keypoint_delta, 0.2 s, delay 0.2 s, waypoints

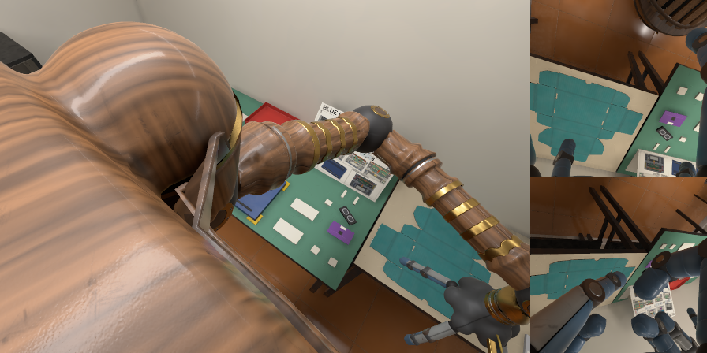R 544 745 -149, -26 82 51, -37 -58 73, 15, tips 0 0 179, 34 0 132, 0 35 132, -34 0 132. L 445 709 54, 0 100 0, -89 0 -45, 195, tips 0 110 179, 146 0 158, 0 -110 179, -146 0 158. Base. Head 55 56. Camera 1009, 0 83 56, 100 0 0

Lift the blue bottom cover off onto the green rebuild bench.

R500500500499498502503503495t500500500i500500500m500500500r500500500 L501500498501501500499500503i500500500r500500500 B500519508
